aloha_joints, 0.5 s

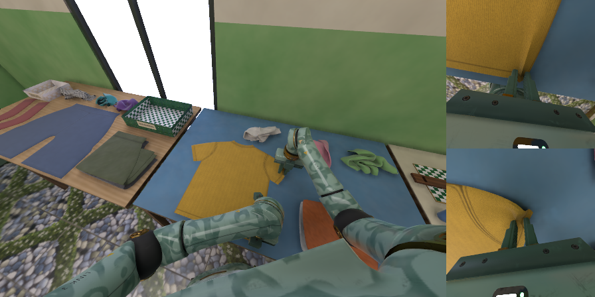R joints 19 25 -1 93 156 133 -14, 434 -377 794, -1 -1 -100, -54 -84 1, 15. L joints 40 -13 -87 87 78 -125 -76, 221 -144 794, -1 1 -100, -55 -84 0, 14. Torso joints 344. Base. Head -14 49. Camera 139 -19 1378, 64 -16 -75, -25 -97 0
[0.694, -0.229, -1.525, 1.526, 1.355, -2.189, -1.319, 0.12, 0.335, 0.444, -0.022, 1.623, 2.731, 2.327, -0.242, 0.13, 0.344, 0.000, 0.000, 0.000, -0.248, 0.849]

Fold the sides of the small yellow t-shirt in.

[0.695, -0.213, -1.523, 1.532, 1.347, -2.175, -1.335, 0.07, 0.344, 0.430, -0.028, 1.608, 2.725, 2.320, -0.237, 0.07, 0.344, 0.000, 0.000, 0.000, -0.250, 0.850]
